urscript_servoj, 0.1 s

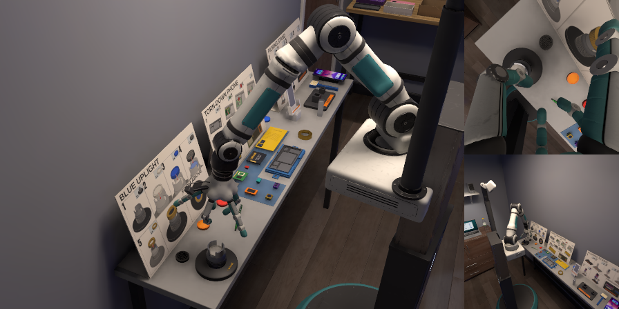R joints -47 34 111 0 26 130, 428 395 148, 11 12 -99, 13 -99 -11, 55, tips 0 -36 137, 113 -36 129, 21 29 137, -21 29 137, -113 -37 129. Torso joints 812. Base. Camera -221 1293 1166, 44 -68 -58, -84 -54 0
servoj([-0.8176, 0.5852, 1.9329, 0.0063, 0.4524, 2.2640])
rq_move(166)
set_thumb([0.000, -0.036, 0.137])
set_index([0.113, -0.036, 0.129])
set_middle([0.021, 0.029, 0.137])
set_ring([-0.021, 0.029, 0.137])
set_little([-0.113, -0.037, 0.129])
set_torso([0.812])
set_base([0.000, 0.000, 0.0000])

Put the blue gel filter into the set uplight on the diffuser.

servoj([-0.7520, 0.5318, 2.0178, -0.0002, 0.3335, 2.0684])
set_index([0.112, -0.036, 0.130])
